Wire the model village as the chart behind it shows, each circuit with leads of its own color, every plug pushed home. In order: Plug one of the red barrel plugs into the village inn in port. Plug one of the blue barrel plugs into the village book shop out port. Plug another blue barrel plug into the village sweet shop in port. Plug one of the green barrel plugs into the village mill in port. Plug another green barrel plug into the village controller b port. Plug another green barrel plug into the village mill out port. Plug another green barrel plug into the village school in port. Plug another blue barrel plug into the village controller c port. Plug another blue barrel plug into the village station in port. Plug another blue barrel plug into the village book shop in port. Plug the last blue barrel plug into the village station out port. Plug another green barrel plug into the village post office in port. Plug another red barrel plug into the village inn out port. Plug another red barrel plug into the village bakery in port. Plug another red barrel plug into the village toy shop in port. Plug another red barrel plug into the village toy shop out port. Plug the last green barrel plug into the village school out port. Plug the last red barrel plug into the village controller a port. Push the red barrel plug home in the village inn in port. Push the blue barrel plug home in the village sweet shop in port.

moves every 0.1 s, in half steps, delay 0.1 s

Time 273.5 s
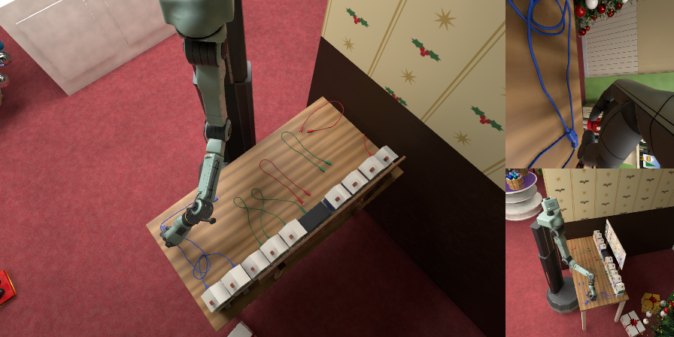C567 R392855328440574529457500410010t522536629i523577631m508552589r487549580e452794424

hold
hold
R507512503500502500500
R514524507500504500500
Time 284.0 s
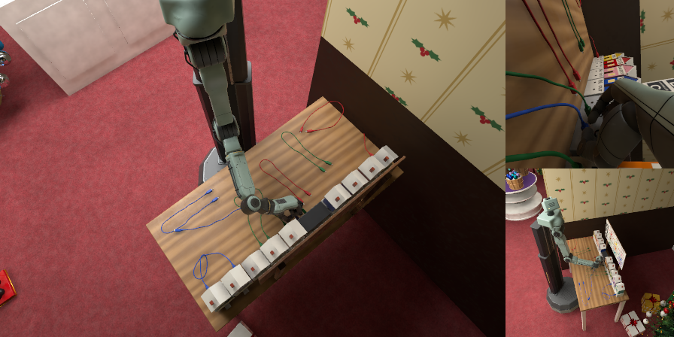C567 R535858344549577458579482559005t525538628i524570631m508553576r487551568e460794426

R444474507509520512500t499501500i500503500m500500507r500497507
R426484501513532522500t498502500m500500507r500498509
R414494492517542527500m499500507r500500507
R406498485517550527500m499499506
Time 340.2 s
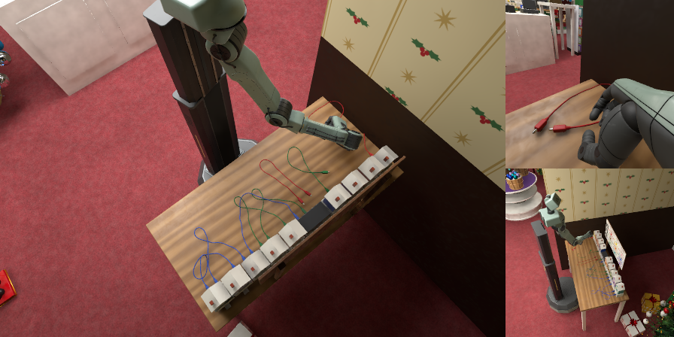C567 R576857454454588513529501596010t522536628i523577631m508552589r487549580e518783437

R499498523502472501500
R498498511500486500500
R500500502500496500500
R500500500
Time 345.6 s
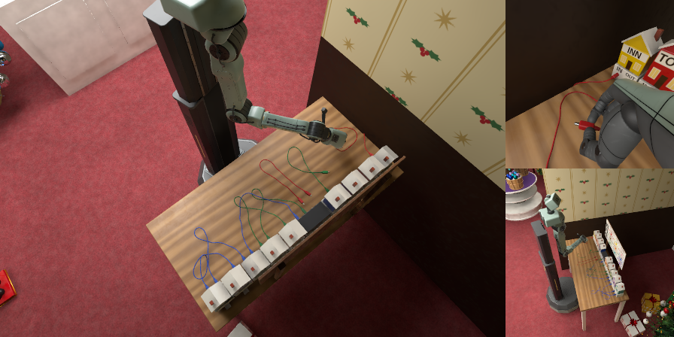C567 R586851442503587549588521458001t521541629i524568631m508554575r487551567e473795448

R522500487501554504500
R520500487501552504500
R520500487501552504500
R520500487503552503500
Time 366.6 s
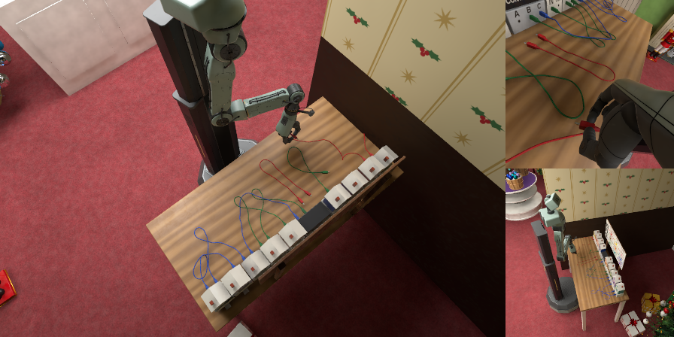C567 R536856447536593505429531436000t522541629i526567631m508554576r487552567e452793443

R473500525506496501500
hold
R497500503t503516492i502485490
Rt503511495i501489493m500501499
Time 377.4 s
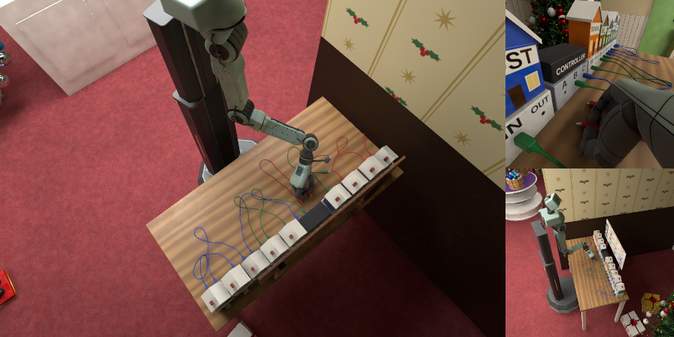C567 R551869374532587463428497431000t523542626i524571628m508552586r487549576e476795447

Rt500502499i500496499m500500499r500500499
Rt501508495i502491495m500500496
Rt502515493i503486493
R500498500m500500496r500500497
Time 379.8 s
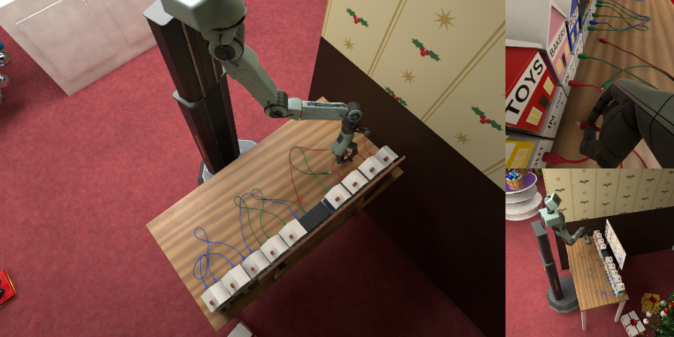C567 R605859414552583479420539455000t522542628i525569631m508554575r487551568e514786447

R515518484
R510510489
R503506495
hold
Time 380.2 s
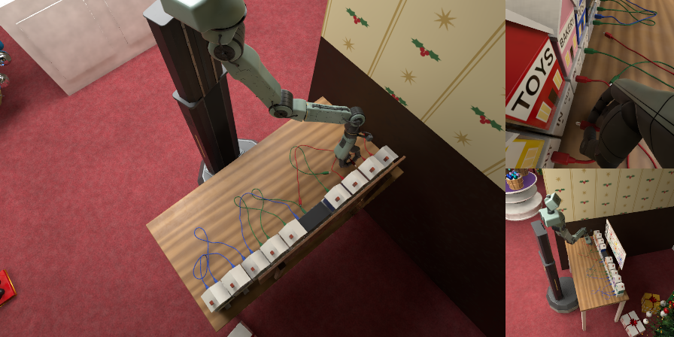C567 R608863411552583480420540455000t522542628i525569631m508554575r487551568e519783446

hold
R503498493500496498500
R507496488500492498500
R511496485498490499500
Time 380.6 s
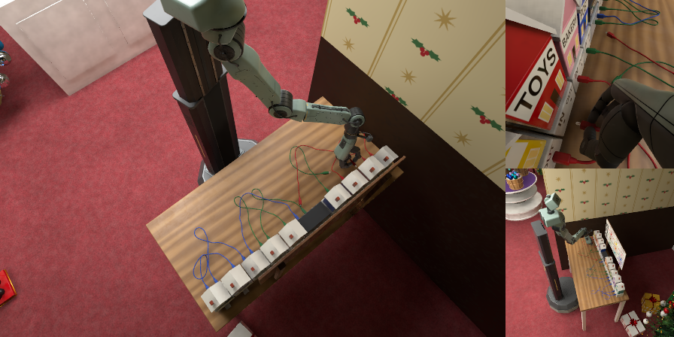C567 R609862410554582481421540453000t522542628i525569631m508554575r487551568e518784446

R510498483498492499500
R509500486500494498500
R508500490
R506500492
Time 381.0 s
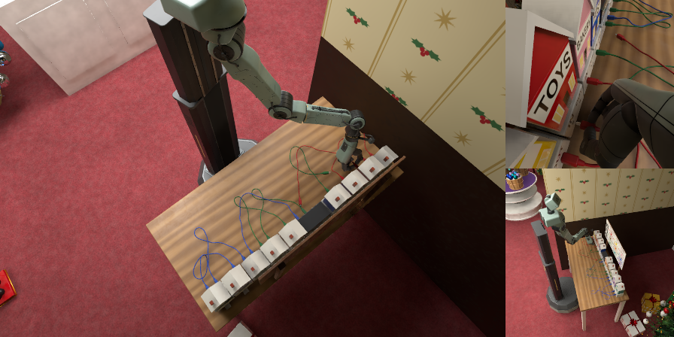C567 R611862407555582483424541449000t522542628i525569631m508554575r487551568e518784445

R508498490
R506498490
R506500492
hold
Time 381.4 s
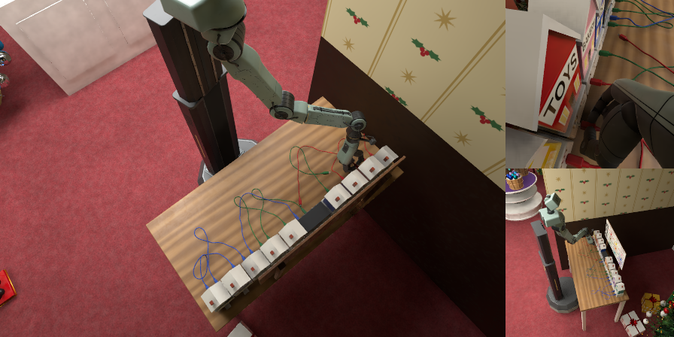C567 R612862406555582483424541449000t521542628i525569631m508554575r487551568e520783444

hold
R503500493500502500500
hold
hold
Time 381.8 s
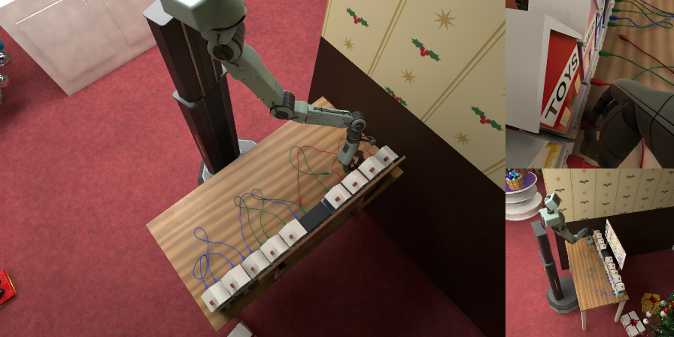C567 R612862405555582483424541449000t521543628i525569631m508554575r487551568e520783444

R506498492500504500500
R510498491500508500500
R514498489500508500500
R515498486500510500500
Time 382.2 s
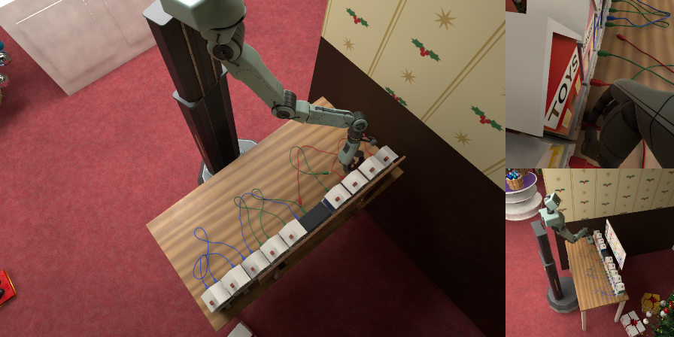C567 R613862405554582481422540452000t520543628i525569631m508554575r487551568e522782443

R517498484500510500500
R514500482500510500500
hold
hold
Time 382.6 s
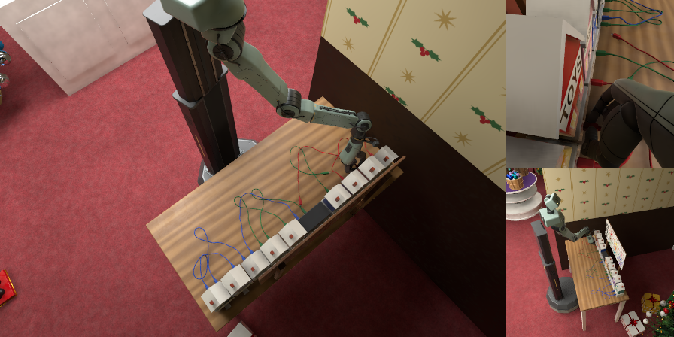C567 R614862403553582477419540457000t519543627i524569631m508554575r487551568e526779443

hold
R503498493t505515493i503485491m500500501r500500501
R500500498t504506497i501494496m500499506r500498505
R498500500t503496501i499504499m500498512r500500508
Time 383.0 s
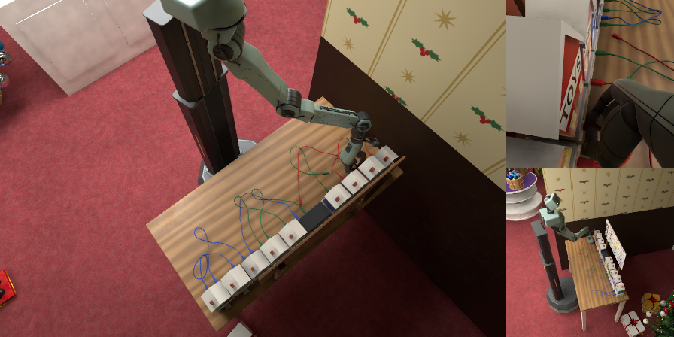C567 R614862403553581476419540457000t519543628i525569631m508554576r487551568e526779443

R498498499t503493501i499508500m500500509r500498510
R496492501t503492502i499509500m500500503r500498508
R491486506t501494501i499505501m500500503
R484476510500498500500t501498500i500501500m500500503
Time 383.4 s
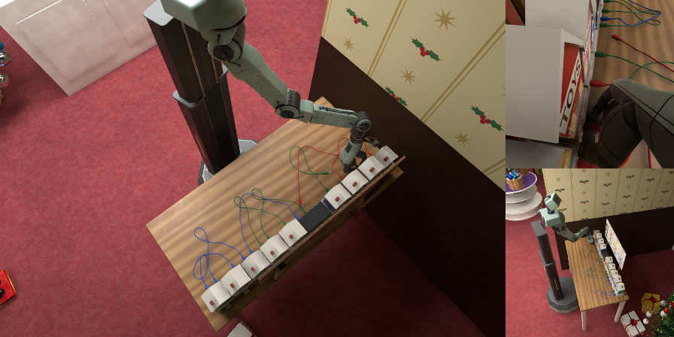C567 R613860403553581476419541458011t522536629i523577630m508553585r487548579e525779443

R480466511500494500500t500501500m500500504
R479466515501486504500t500501500
R482472519501474506500
R490484519502460508500
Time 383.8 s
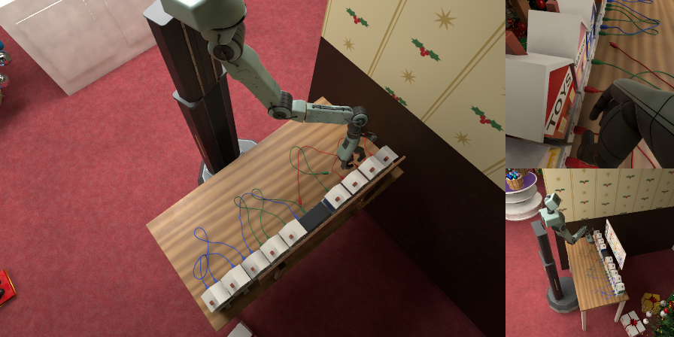C567 R609854407553583482422539451011t523535629i524578631m508553589r487548580e518784444

R496494519501448512500
R501498520499442515500
R503498520499440513500
R503498520497438513500
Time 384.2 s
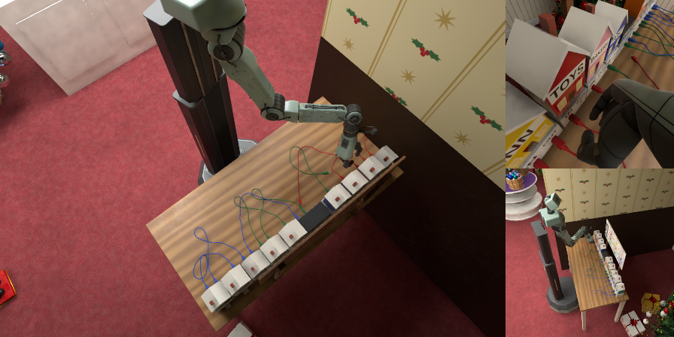C567 R608852412548588503444533424011t523535629i524578631m508553589r487548580e510787445

R505498519495438512500
R507500519493440512500
R508500519493440512500
R510500518491440512500
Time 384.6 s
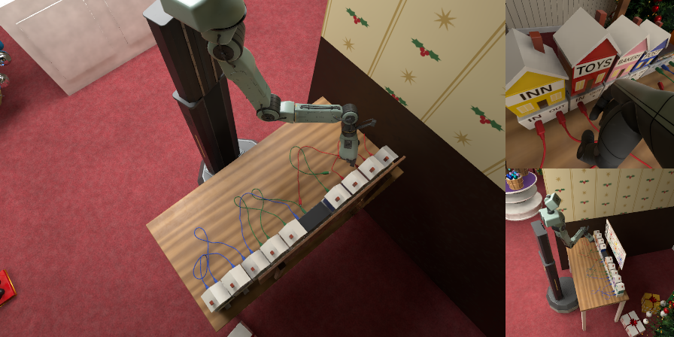C567 R609852417534592519482526405011t523535629i524577631m508553589r487548580e506789446

R510500516488440511500
R512498518488442511500
R512498518486442511500
R514498517484440510500
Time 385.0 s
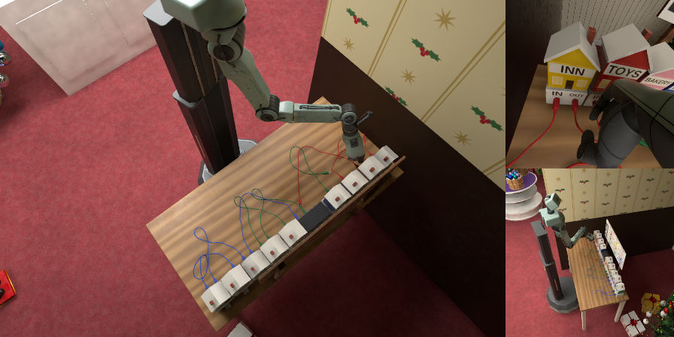C567 R611852421515597521525517405011t523535629i524577631m508553589r487548580e505789446

R514500515484442510500
R514500515481442508500
R516500515481442508500
R514500515480444509500
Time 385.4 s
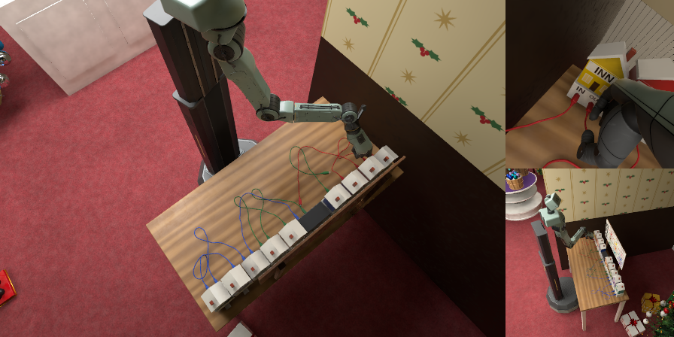C567 R613852424499599511564509424011t523535629i524577631m508553589r487548580e505789446

R515498513477444507500
R515500513475444508500
R517500510473444506500
R517500510473446506500
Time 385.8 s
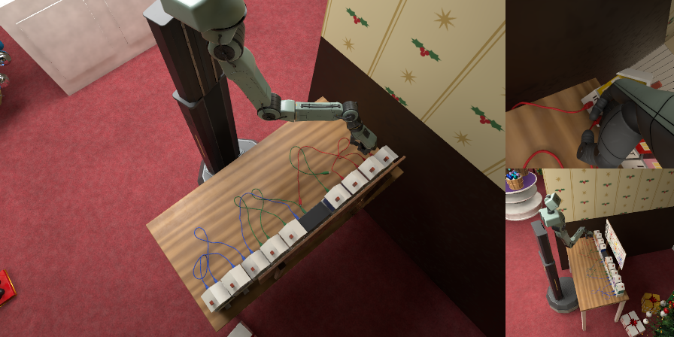C567 R617852426492599487592502462011t523535629i524577631m508553589r487548580e506789447

R517502510471446507500
R518502508470446505500
R518502506468448503500
R518502506466448504500
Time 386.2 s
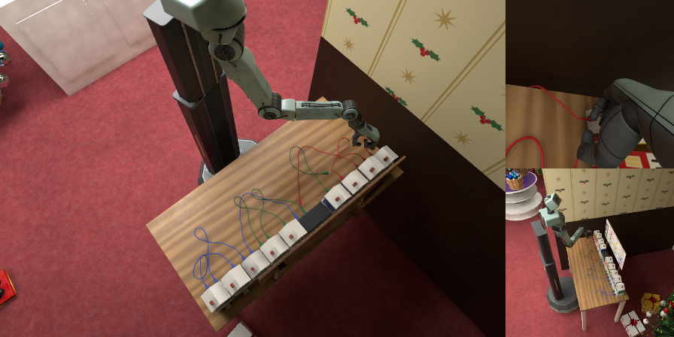C567 R621852427496593464600503497011t523535629i524577631m508553589r487548580e507789447

R517502504466450504500
R519502502468454503500
R516504500472460503500
R512502499480470501500
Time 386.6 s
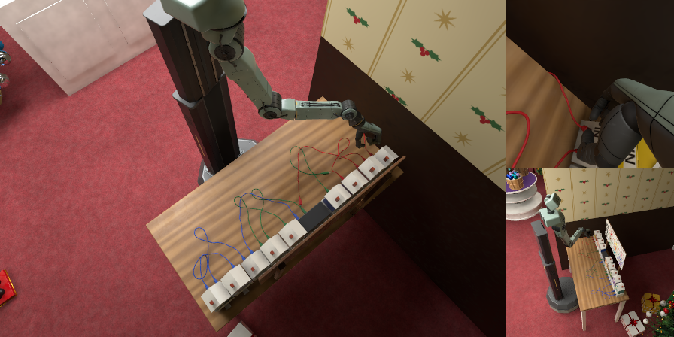C567 R626852427511581443594510532011t523535629i524577631m508553589r487548580e507789448

R508502498485480499500
hold
hold
hold
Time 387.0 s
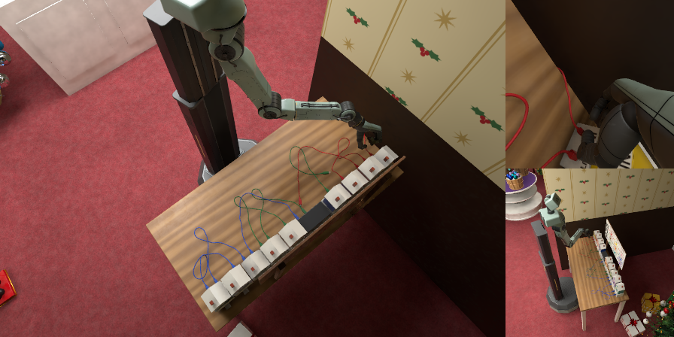C567 R627852426518576437590513542011t523535629i524577631m508553589r487548580e507789448

R501512498500500500500
R501524498
R503536495
R503546495
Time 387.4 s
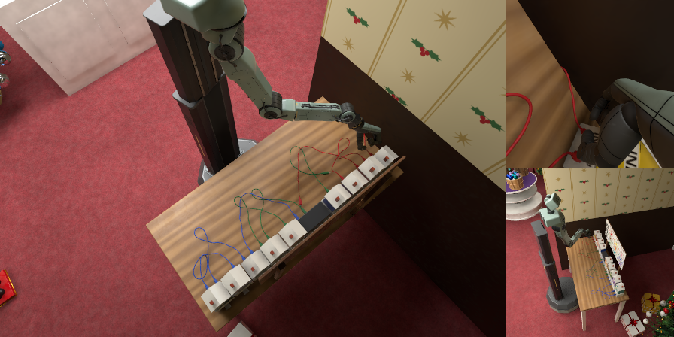C567 R628857426518576437590513542011t523535629i524577631m508553589r487548580e508788448

R503544495
R501536498
R501524498
R501516498
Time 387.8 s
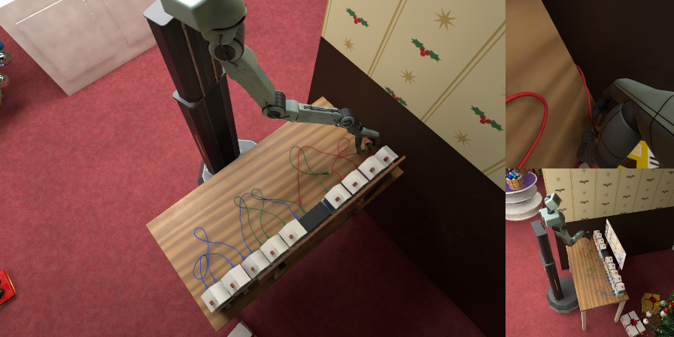C567 R628865425518576437590514542011t523535629i524577631m508553589r487548580e511787448

hold
hold
hold
Rt500503500i500497500
Rt499504500i500495500
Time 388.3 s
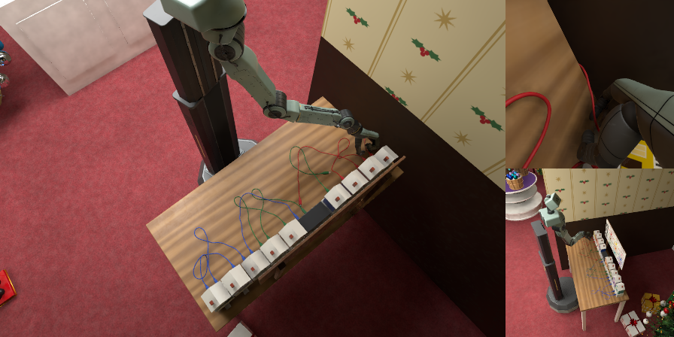C567 R629866425518576437590513542011t523535629i524577631m508553589r487548580e512787448

Rt500504500
Ri501495500
Rt500502500i500495500
Ri501495500
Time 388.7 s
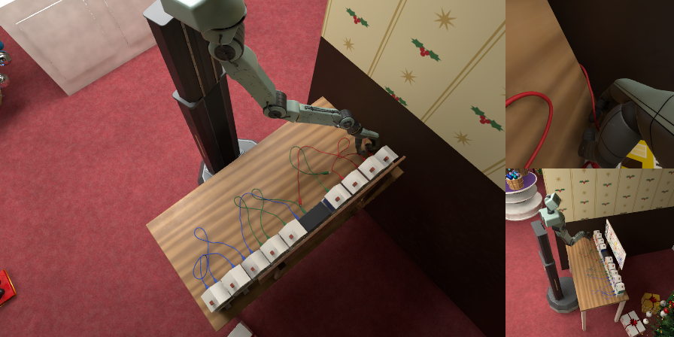C567 R629866425518576437590513542004t522540629i524572631m508553589r487548580e512787448

Rt500503500i501495500
Rt500504500i501495500
Rt500504500i500495500
Rt500505500i500496500
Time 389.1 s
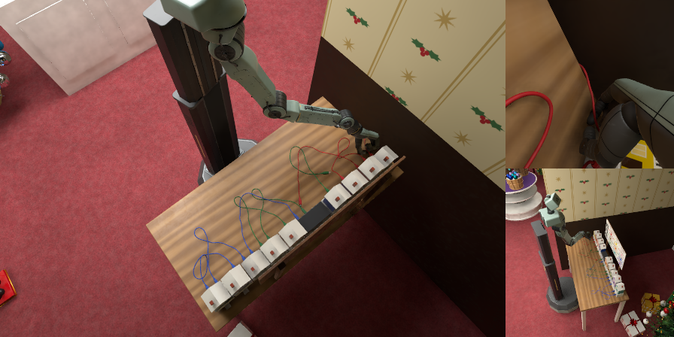C567 R629866425518576437590513542000t522543629i525566631m508553589r487548580e512787447

Rt500505500
Rt500505500
Rt500501499i500498499
Rt501502498i501496498m500500497r500500497
Ri501497498m500500496r500500496
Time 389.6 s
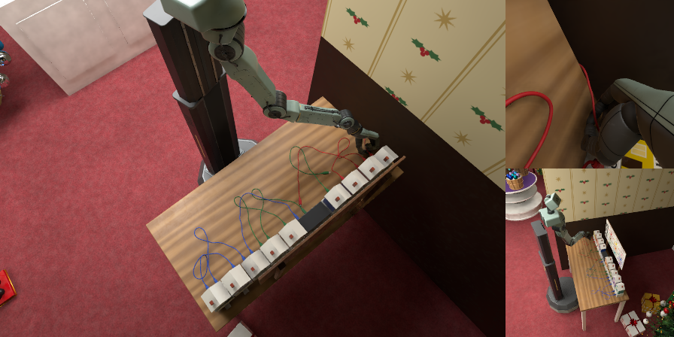C567 R629866425518576437590513542000t522547630i525563631m508553589r487548580e512787448

hold
R498498500t500502499i500498499m500500496r500500497
R497496503r500501497
R495490505502500500500
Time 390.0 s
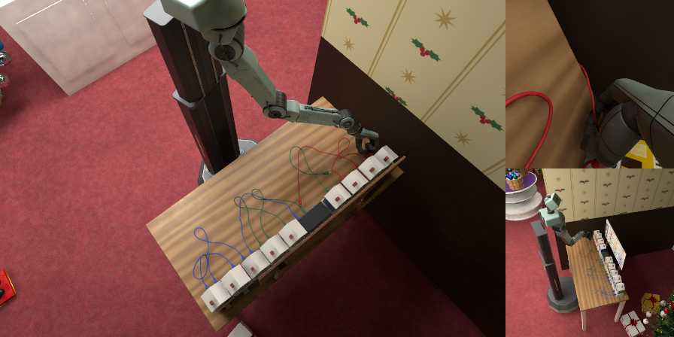C567 R628866425518576437590513542000t523547629i525562631m508553584r487548575e512787448

R492484508501500498500m500500499
R492478510503500495500t500505497i501495497
R490476511503500493500t501511494i502489493m500500499
R489476513503500493500t503517490i504484489m500500497r500501498
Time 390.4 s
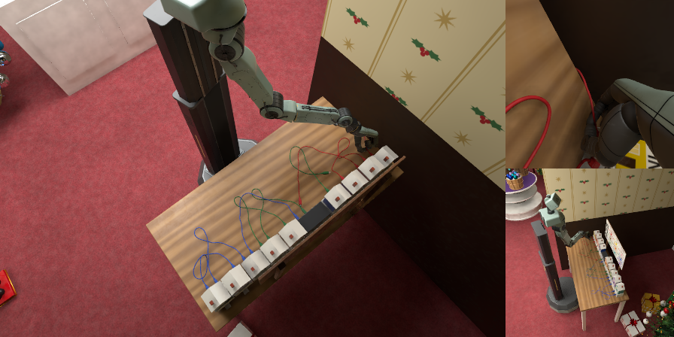C567 R627862427520576439590510542000t522548628i525561630m508553583r487549574e506789448

R487476515504500493500m500500496r500501497
R486474518504500493500t503517490i502485490r500501497
R484472520504500493500m500500497r500501497
R483472523506500492500m500501497r500501497
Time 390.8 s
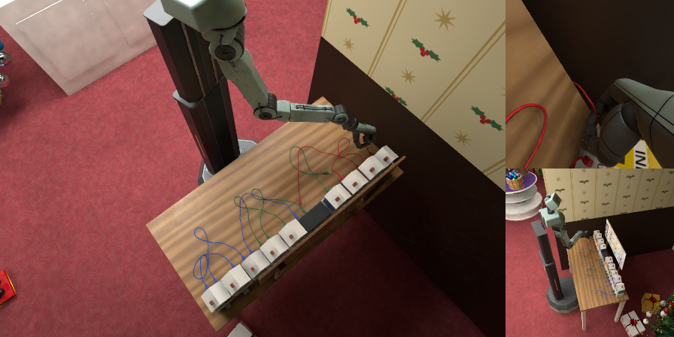C567 R625858430524577441590505543000t521548628i526561630m508553579r487550571e501791449

R481472523508500492500
R481472523508500490500r500501498
R483474523506500490500
R486478518504500493500
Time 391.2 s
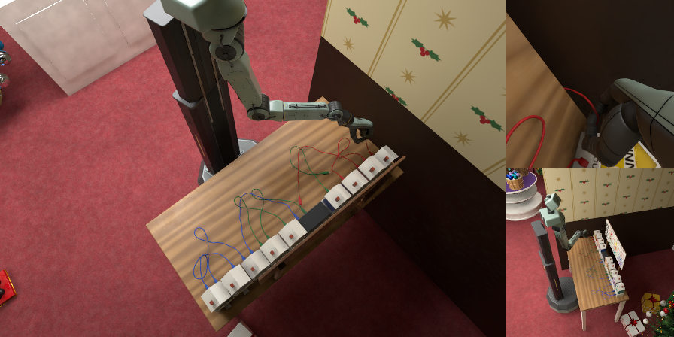C567 R621852435529579445590496543000t521548628i526561630m508554576r487551568e493793449

R491484512503500495500
R494490508
hold
hold
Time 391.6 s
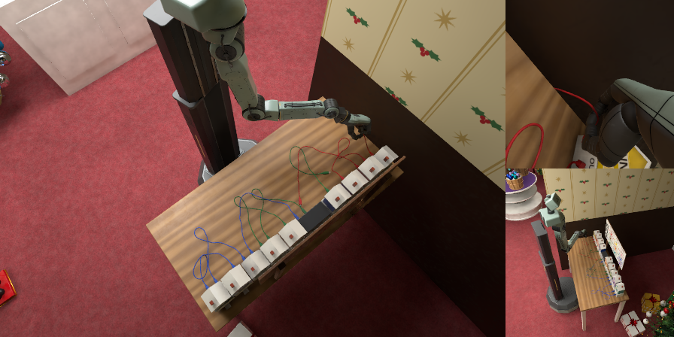C567 R619849438532579447590492542000t521548628i526561630m508554576r487552567e489794449

hold
hold
hold
hold
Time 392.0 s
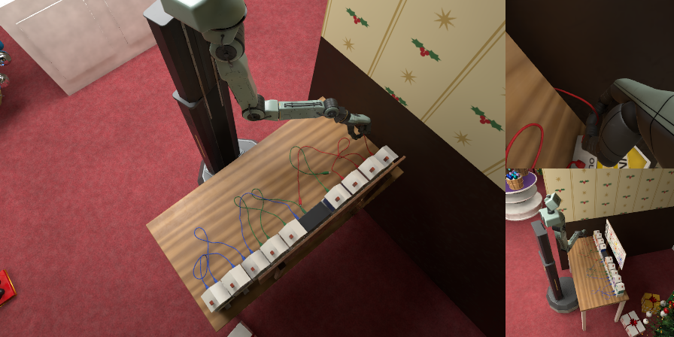C567 R619849438532579447590492542000t521548628i526561630m508554576r487552567e489794449

hold
hold
hold
hold
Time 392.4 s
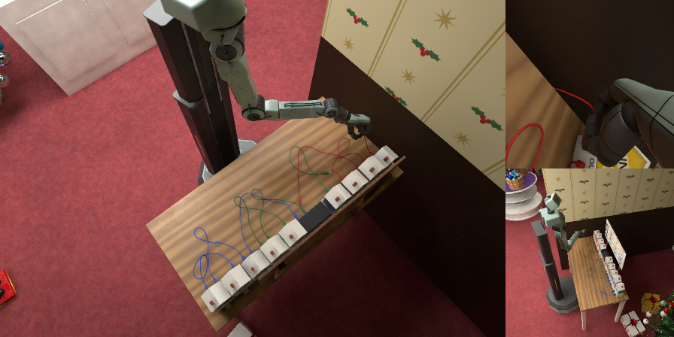C567 R619849438532579447590492542000t521548628i526561630m508554576r487552567e489794449

R495494505502500500500
R491488512
R486480520501500498500
R480470529503500497500
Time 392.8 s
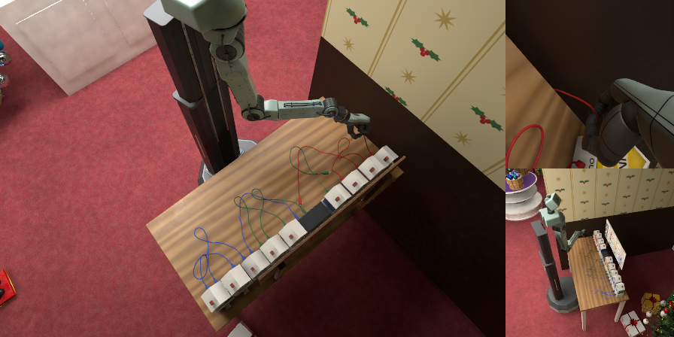C567 R618848439532579448590492542000t521548628i526561630m508554576r487552567e488794449

R474464537
R471458542503500497500
R471458542505502497500
R470460540506502499500
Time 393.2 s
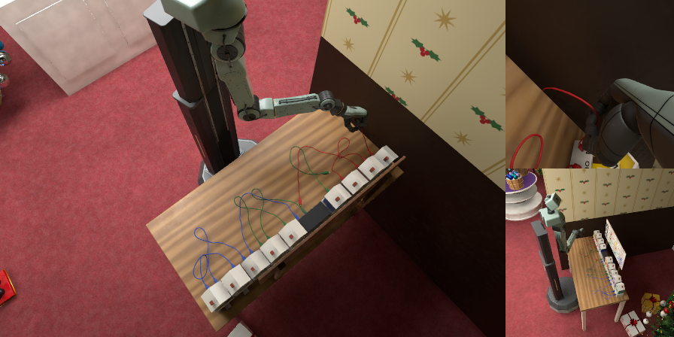C567 R613841446533580450590489542000t521548628i526561630m508554576r487552567e483795450

R472462539506500499500
R472462537504500499500
R472460537504502501500
R470462538
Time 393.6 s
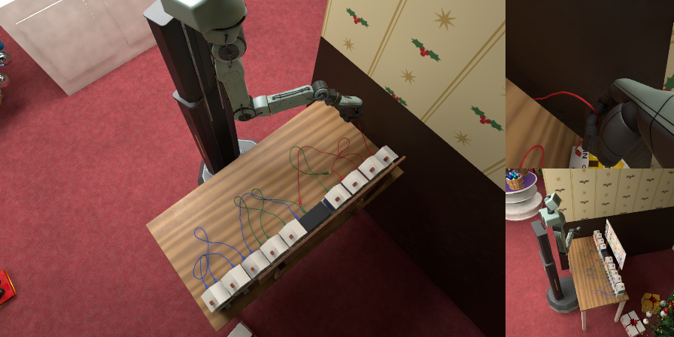C567 R607832455534581453590486541000t521548628i526561630m508554576r487552567e477795450

R470464538502502501500
R472462537505504503500
R471462536505504503500
R473464533
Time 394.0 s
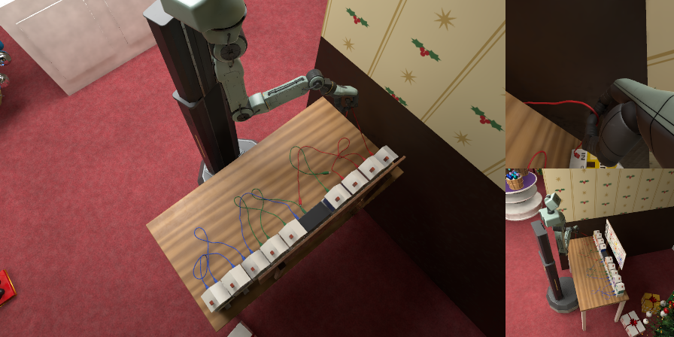C567 R600824463532583455591486538000t521548628i526561630m508554576r487552567e475795450

R474468531502504501500
R473470527504504501500
R475470524504504501500
R476470522502506501500
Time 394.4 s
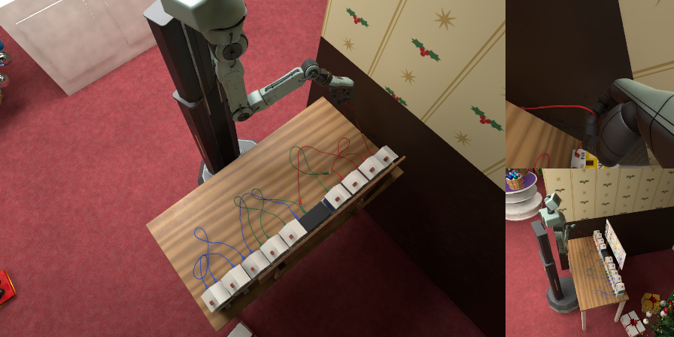C567 R595817470530584456592485535000t521549628i526561630m508554576r487552567e474795450

R478472522502506501500
R476474522502504501500
R475476514500504502500
R473478508500506502500
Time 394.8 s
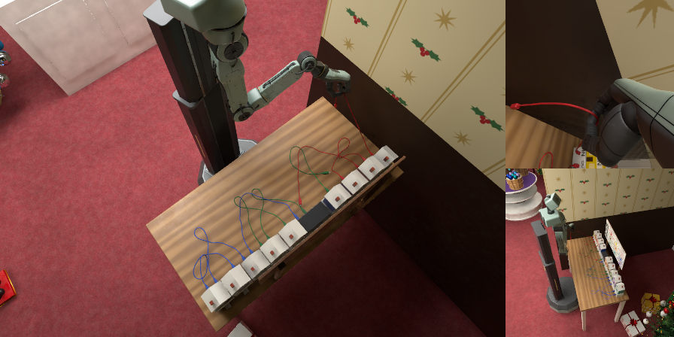C567 R590811474528586457594485531000t521549628i526561630m508554576r487552567e474795450

R469480501500508502500
R467482498500508500500
R470484495500506500500
R474488496500506500500
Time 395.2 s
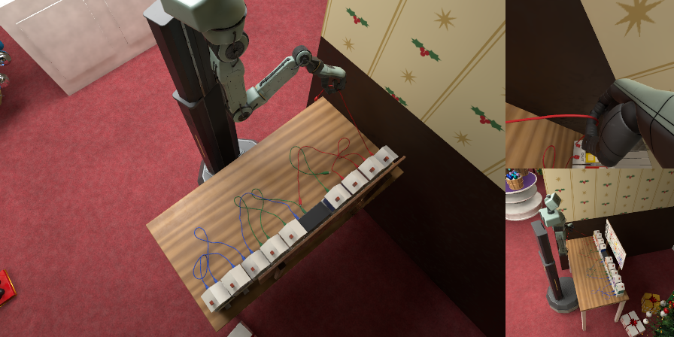C567 R583807475525586456595486526000t521548628i526561630m508554576r487552567e472795450

R480492494
R489496496
R496498499500502502500
hold
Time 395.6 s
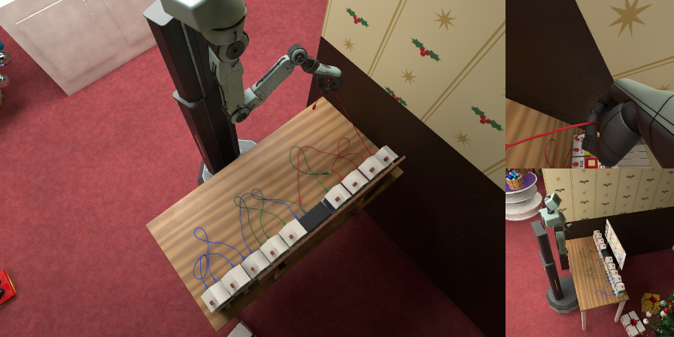C567 R578805473524586455596486524000t521548628i526561630m508554576r487552567e470795448

hold
hold
hold
hold
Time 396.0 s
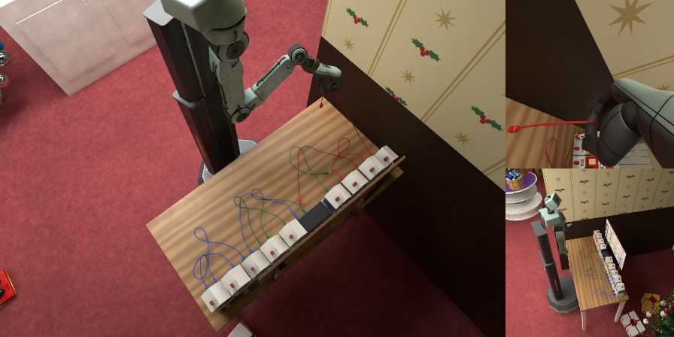C567 R578805474523586455596486523000t521548628i526561630m508554576r487552567e470795448

hold
hold
hold
hold
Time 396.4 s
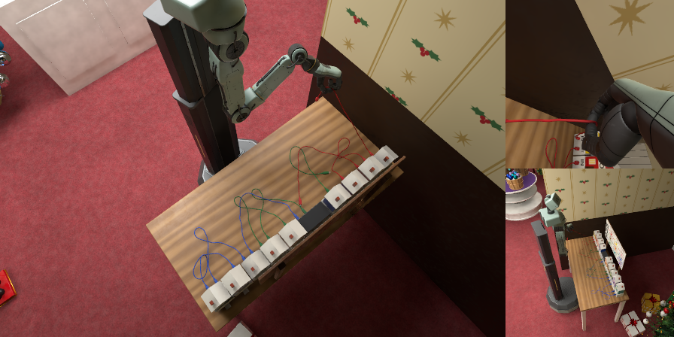C567 R578805474523586455596486523000t521548628i526561630m508554576r487552567e470795449

hold
hold
hold
hold
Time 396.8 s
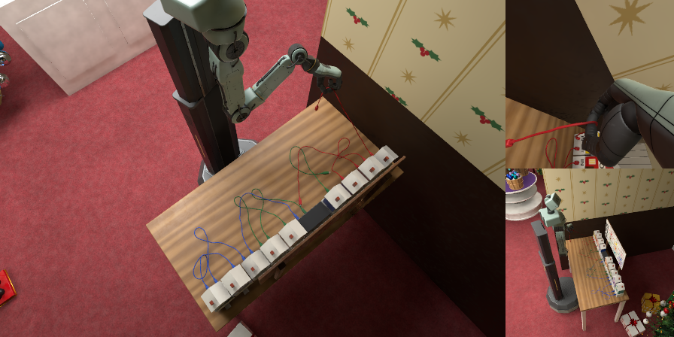C567 R578805474523586455596486523000t521548628i526561630m508554576r487552567e470795449

hold
hold
R503504497
R509510494
